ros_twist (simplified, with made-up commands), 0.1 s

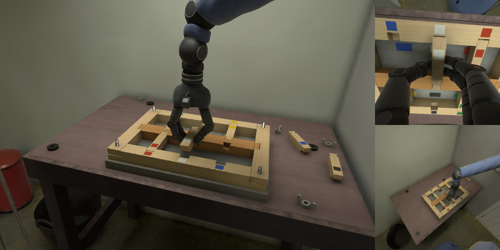R 540 -397 106, -1 0 -100, 3 100 0, 20, tips 0 -21 176, 15 21 178, -15 21 178. Base. Camera -141 -558 499, 87 22 -45, 26 -97 3

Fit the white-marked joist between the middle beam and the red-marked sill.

twist: {linear: {x: -0.003, y: 0.000, z: -0.039}, angular: {x: 0.05, y: 0.08, z: 0.00}}
gripper: {position: 0.005}
thumb: {thumb_x: 0.000, thumb_y: 0.000, thumb_z: 0.000}
index: {index_x: 0.000, index_y: 0.000, index_z: 0.000}
middle: {middle_x: 0.000, middle_y: 0.000, middle_z: 0.000}
cmd_vel: {linear: {x: 0.000, y: 0.000}, angular: {z: 0.00}}
